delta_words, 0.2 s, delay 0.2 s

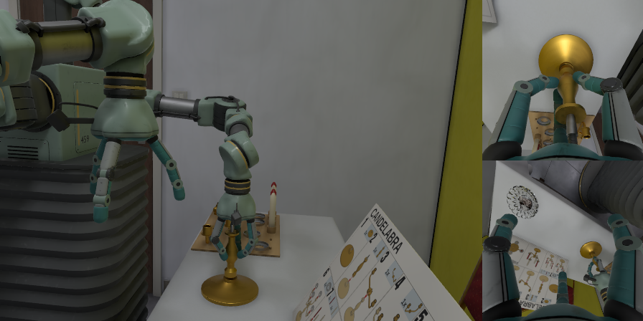R -169 156 534, 0 100 0, 10 0 99, 142, tips 0 -82 147, 71 41 147, -71 41 147. L 0 364 807, 0 100 0, -86 0 -50, 23, tips 0 27 147, 11 -9 144, -10 -15 144. Base. Camera 464, 1 17 99, 100 -4 0

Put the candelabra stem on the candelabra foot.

R right 0 tipaway 0 L left 4 away 1 cw 60 close 15t501474488i491511493m507529488 B500500500
